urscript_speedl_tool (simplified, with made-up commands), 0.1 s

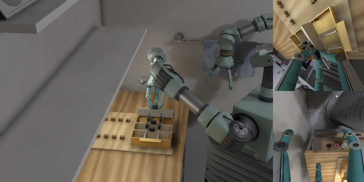R 434 890 1699, 0 100 0, -67 0 -74, 142, tips 0 -82 147, 71 41 147, -71 41 147. L 69 924 1525, -6 88 -48, 13 48 87, 19, tips 0 13 147, 19 -6 151, -18 -7 152. Base. Camera 1911, -1 48 88, 100 3 0

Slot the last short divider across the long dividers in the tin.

right: speedl(in_tool([0.000, -0.004, 0.001, 0.00, 0.00, 0.00]), a=5)
right: rq_move(0)
right: set_thumb([0.000, 0.000, 0.000])
right: set_index([0.000, 0.000, 0.000])
right: set_middle([0.000, 0.000, 0.000])
left: speedl(in_tool([-0.006, 0.001, 0.002, 0.00, 0.00, 0.00]), a=5)
left: rq_move(247)
left: set_thumb([0.000, 0.000, 0.000])
left: set_index([0.000, 0.000, 0.000])
left: set_middle([0.000, 0.000, 0.000])
set_base([0.000, 0.000, 0.00])
